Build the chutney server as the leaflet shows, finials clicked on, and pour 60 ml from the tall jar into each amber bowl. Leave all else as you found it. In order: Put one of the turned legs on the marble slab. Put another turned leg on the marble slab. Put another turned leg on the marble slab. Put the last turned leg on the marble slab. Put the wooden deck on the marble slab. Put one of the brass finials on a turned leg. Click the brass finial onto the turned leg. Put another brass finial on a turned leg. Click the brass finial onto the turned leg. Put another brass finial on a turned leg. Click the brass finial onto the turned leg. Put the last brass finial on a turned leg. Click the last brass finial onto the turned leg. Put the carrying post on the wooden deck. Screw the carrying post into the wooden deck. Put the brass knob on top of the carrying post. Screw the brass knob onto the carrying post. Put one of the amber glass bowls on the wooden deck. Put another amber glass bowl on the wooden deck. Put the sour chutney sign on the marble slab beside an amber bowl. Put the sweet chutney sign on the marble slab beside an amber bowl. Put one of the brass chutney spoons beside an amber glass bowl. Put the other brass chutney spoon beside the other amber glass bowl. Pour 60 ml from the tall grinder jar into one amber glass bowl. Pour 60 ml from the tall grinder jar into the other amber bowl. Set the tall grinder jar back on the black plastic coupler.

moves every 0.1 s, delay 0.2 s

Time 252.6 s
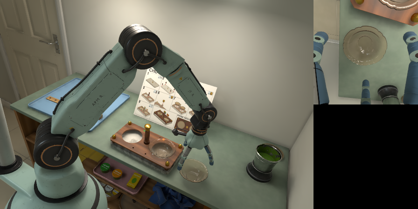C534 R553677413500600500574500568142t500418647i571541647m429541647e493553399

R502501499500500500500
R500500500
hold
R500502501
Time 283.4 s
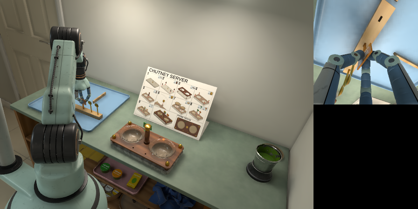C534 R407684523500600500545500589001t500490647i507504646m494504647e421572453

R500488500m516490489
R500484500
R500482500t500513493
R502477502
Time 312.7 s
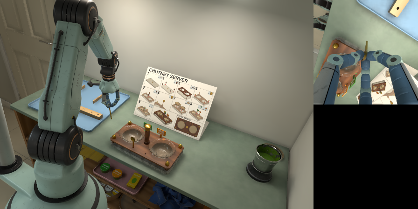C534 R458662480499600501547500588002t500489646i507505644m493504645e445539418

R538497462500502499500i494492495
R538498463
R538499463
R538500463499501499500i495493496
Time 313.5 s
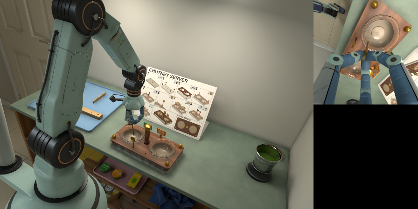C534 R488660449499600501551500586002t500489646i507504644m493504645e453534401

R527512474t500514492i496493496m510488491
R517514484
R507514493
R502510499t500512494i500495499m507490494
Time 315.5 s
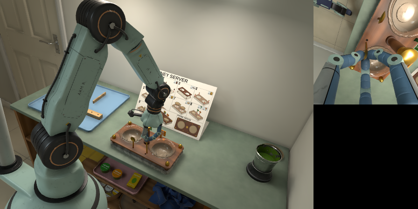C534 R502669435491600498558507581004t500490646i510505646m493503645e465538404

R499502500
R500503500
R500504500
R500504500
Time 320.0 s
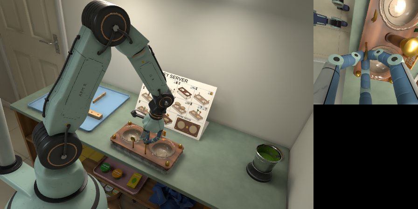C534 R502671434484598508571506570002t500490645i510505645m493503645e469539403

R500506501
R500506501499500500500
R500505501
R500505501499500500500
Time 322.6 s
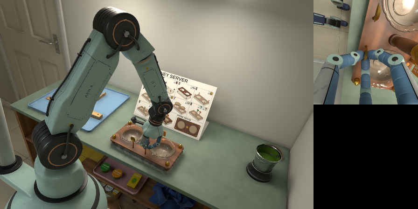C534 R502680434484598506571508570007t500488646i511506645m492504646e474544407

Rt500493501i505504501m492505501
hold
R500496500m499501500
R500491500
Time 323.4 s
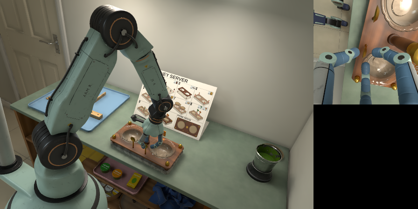C534 R502674434484598506571507570028t500478647i519511646m481511646e471541405

R500493500
hold
hold
R505493502499499500500t500496500i504502500m497502500
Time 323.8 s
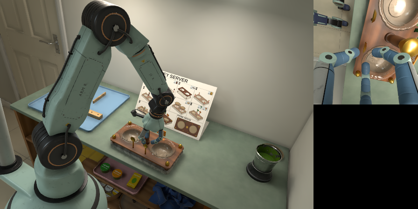C534 R502670434484598506571507570028t500478647i519511646m481511646e468539403

R512486504499498499500t500484500i514508500m486508500
R526483509500496498500t500473500i524513500m476514500
R538483513500493498500t500465500i531518500m469518500
R547486516499491497500t500465500i533519500m467519500
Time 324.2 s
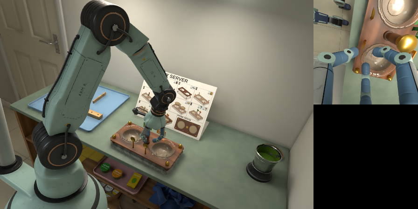C534 R508665436485599505569507572053t500464647i529517647m470517647e468539402

R550490518499490496500t500475500
R551493518499490496500t500487499
R550495518499490496500
R550496518500491495500
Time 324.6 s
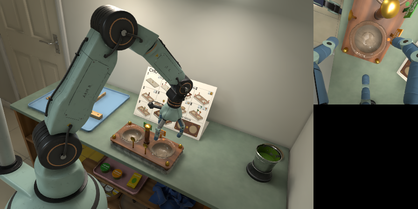C534 R527661442488599502560506580122t500430647i560535647m440534647e477545407

R550497517500491495500
R550499517500490495500
R550501518501490495500
R548502517501492496500
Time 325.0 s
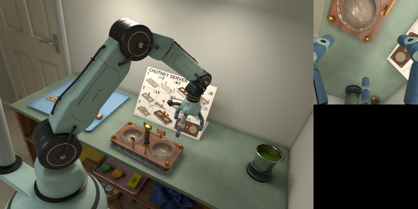C534 R549659449494600499548503588127t500429646i562536647m438536647e489556412

R543504515501493496500
R532506512501495497500
R520507508500497498500
R509504503
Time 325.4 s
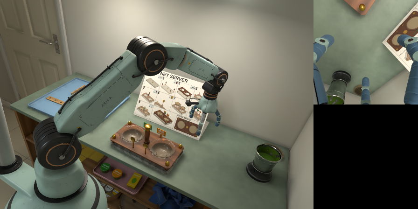C534 R569660455499600500537501593127t500429646i562536647m438536647e499569416

R503501501
hold
hold
hold
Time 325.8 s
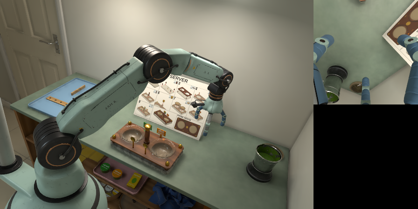C534 R573662456500600499535501593127t500429646i562536647m438536647e501572417

B500498500
B500494500
B500489500
B500484501
B500480501
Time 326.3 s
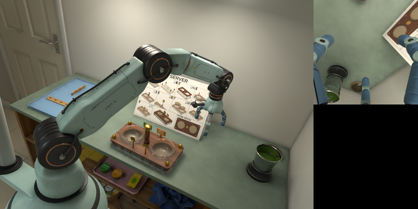C534 R574661455500600499536501593127t500429646i562536647m438536647e502572416

B500477501
B500474500
B500470500
B500468501
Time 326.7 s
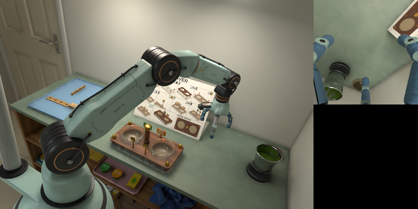C534 R583661451500600499535501594127t500429646i562536647m438536647e511572411

B501466501
B501464501
B500463501
B500462501
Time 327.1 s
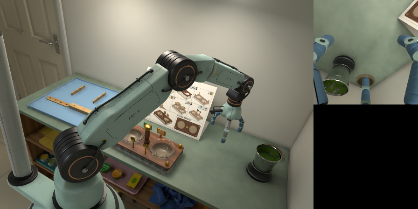C534 R594661445500600499535501594127t500429646i562536647m438536647e524572404

B500462501
B500463501
B500464501
B500465501
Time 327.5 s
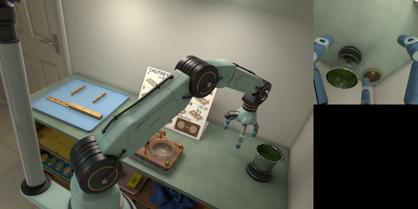C534 R610662437500600499535501594127t500429646i562536647m438536647e538572397

B500468501
B500470501
B501473501
B501476500
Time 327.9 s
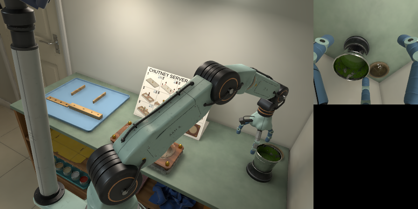C534 R621662431500600499535501594127t500429646i562536647m438536647e551572390

B500480500
B500484500
B500489501
B500493501
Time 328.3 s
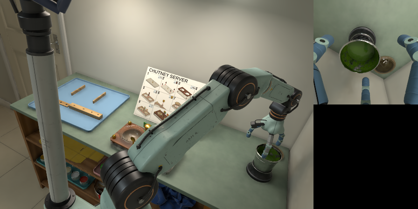C534 R630662427500600499534501594127t500429646i562536647m438536647e559572386

hold
hold
hold
R506506499
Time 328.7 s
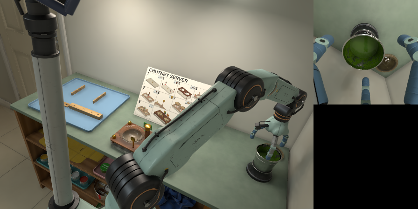C534 R632662426500600499534501594127t500429646i562536647m438536647e560572385

R513512498
R513518498500501500500
R509520499
R504519500
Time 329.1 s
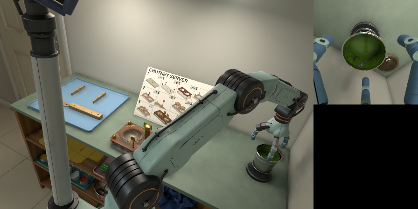C534 R635665425500600499534501594127t500429646i562536647m438536647e563576386

R501516500
R500509500501500500500
hold
hold
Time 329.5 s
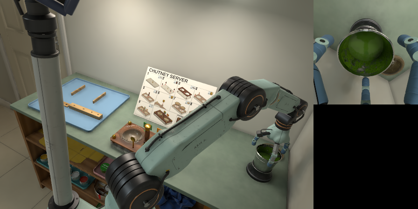C534 R637673425500600500535500594127t500429646i562536647m438536647e565580386

R500500500
Rt500506500i496498500m504498500
hold
Ri496498500
Ri496497500m504498500
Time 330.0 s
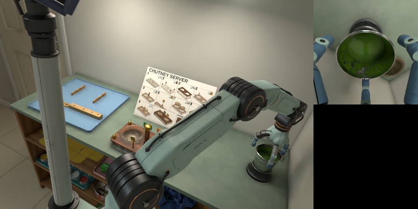C534 R637673425500600500535500594121t500433646i559535647m440534647e565580386

Rt500501500i496497500m504498500
Rt500501500i496497500m504498500
Rt500502500i496498500m504498500
Rt500503500i496498500m504498500
Rt500503500i496498500m504498500
Rt500504500i496497500m504498500
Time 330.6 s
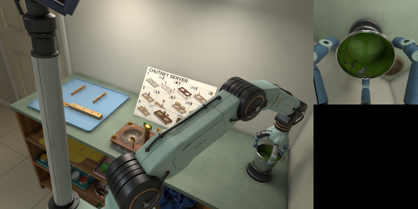C534 R637673425500600500535500594109t500436646i553531647m446531647e565580386

Ri496497500m504497500
Rt500503500i495497500m504497500
Rt500501500i499500500m504497500
Rt500498500m504498500
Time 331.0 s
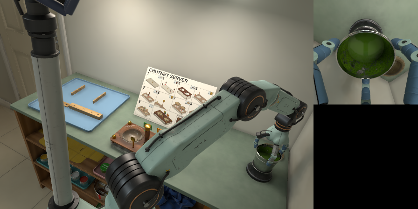C534 R637673425500600500535500594100t500440646i550528646m451528647e565580386

Rt500503500i495497500m505497500
Rt500514500i481490499m517490499
Rt500526498i467481494m531482494
Rt500532495i459476488m540477488
R500499500
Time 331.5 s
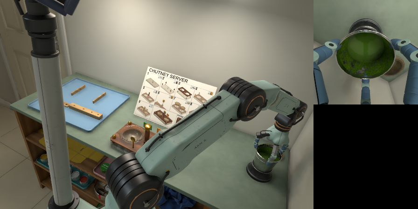C534 R637673425500600500535500594094t500444647i548527647m453527647e565580386

R500493500t500530495
R499487500
R496481500500499500500
R490477499500497500500
R478476500500493500500
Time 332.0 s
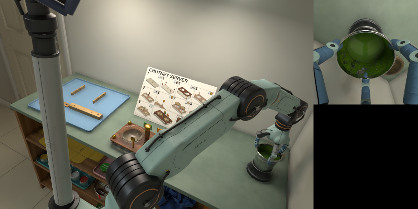C534 R637670425500600500535500594093t500445646i548527647m454527647e564578386

R466477500499489500500
R459481501499486500500
R456484500500484500500
R454487500500483501500
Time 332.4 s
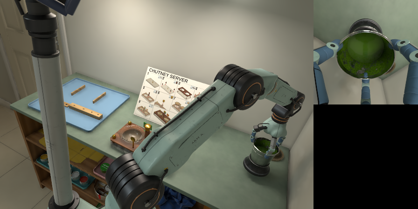C534 R626661426500600500523500597093t500445646i548527647m454527647e555564385

R454488500500483501500
R453489500500483501500
R453490500500483500500i459477487m540478487
R454492500500483500500
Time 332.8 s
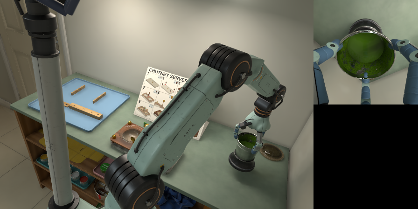C534 R603656426500600500494500600093t500445646i548527647m454527647e541551382

R454493500499483501500
R453493500499484501500
R453493501500484500500
R451493501498483499500
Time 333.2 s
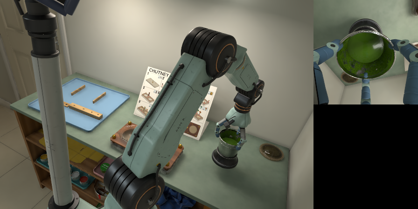C534 R583653427501600500470500595093t500445646i548528647m454527647e529543379

R451494501495483496500
R451495502491483493500
R449495504489483491500
R449497504487484490500
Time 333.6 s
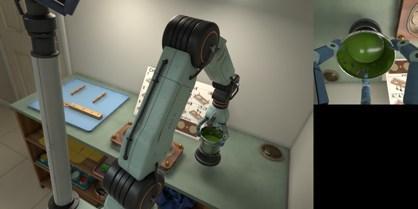C534 R562652428508599493447510584093t500445646i548528647m454527647e517537376

R451499504486485489500
R456502504486488490500
R462505504488492491500
R470511505488495490500
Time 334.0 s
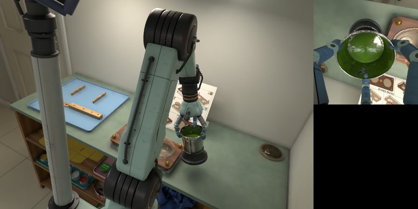C534 R544651430524595479434532568093t500445646i548528647m454527647e507537380

R478516506488498488500
R485518507487499487500
R490516507488500486500
R491512507488500485500
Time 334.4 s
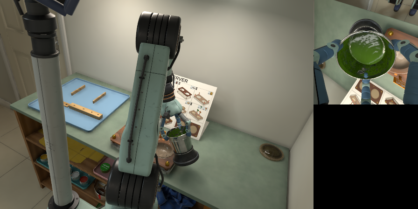C534 R533657432540584465437554556093t500445646i548528647m454527647e501544395

R490508507488500486500
R490505507489500487500i459477488m540478487
R491503507489500487500
R493501506491500489500
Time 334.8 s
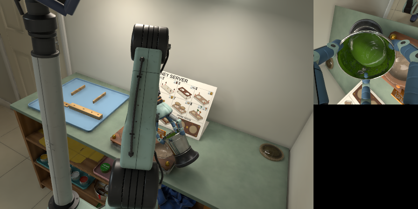C534 R529661435555567451450574544093t500446646i547528646m454528647e496556409

R494500505493500491500
R494498504493500492500
R494498505493500491500
R494498505493500491500
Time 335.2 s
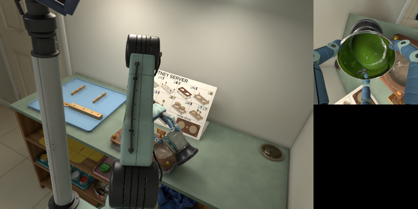C534 R526661437565550443462587533093t500446646i547529646m454528647e491565416

R494498504493500492500
R495498503494499493500
R497498503495499494500
hold
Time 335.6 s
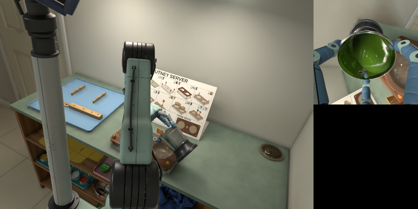C534 R524661439569539439471592526093t500446646i547529646m454528647e488572421

R499499500
R499499499499500499500
hold
R500499500
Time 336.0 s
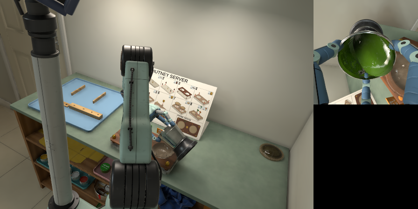C534 R524660440571534438474594523093t500446646i547529646m454528647e487573422

Rt500532494i457474486m542474486
R500499500499500498500
hold
hold
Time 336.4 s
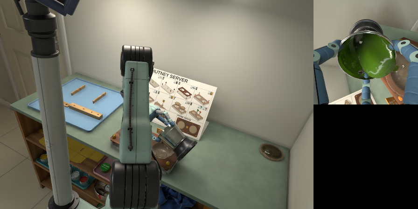C534 R524660440571534438475594522093t500446646i547529646m453528647e487574422

hold
hold
hold
hold
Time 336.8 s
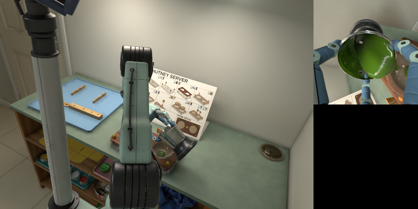C534 R524660440571533438475594522093t500446646i547529646m453528647e487574422

hold
hold
hold
hold
